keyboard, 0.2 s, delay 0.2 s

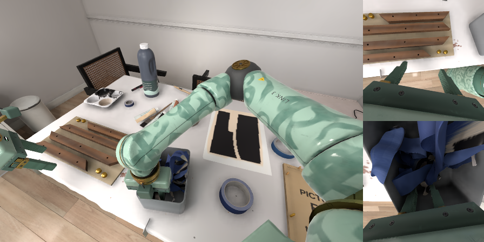R -79 470 166, 5 100 -8, 99 -6 -9, 32. L -409 384 243, 27 91 31, 76 0 -65, 80. Base. Head -29 44. Camera 1271, 0 69 72, 100 0 0

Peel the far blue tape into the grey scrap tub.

R> d1 r15 s3
